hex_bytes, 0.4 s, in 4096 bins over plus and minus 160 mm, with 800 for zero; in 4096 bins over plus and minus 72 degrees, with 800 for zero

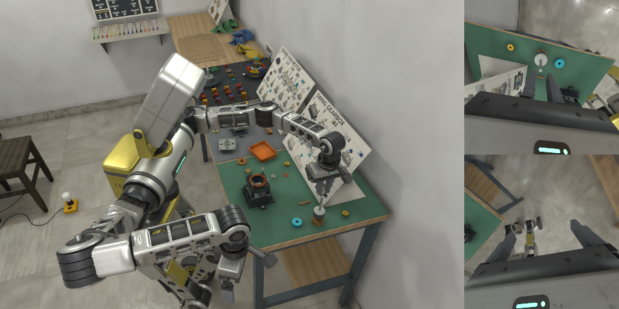R -27 763 406, 0 100 0, -27 0 -96, 110. L 268 872 768, 0 100 0, -97 0 -26, 20. Base. Camera 1055, -3 67 74, 100 5 0

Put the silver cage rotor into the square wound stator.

8008008008008008000007E87DB9C4800800800D0F800800800
